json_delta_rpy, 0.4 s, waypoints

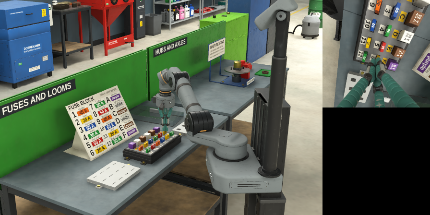R 310 -576 896, 0 0 -100, 89 45 0, 2. Base. Camera 426 1730 1875, -4 -94 -35, -100 4 0

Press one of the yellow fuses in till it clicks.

{"arm": {"position": {"x": -0.1, "y": -0.5, "z": -21.9}, "rotation": {"roll": -0.3, "pitch": 0.2, "yaw": -0.3}, "grip": 0.00}, "base": {"forward": 0.0, "left": 0.1, "turn_left": 0.0}}
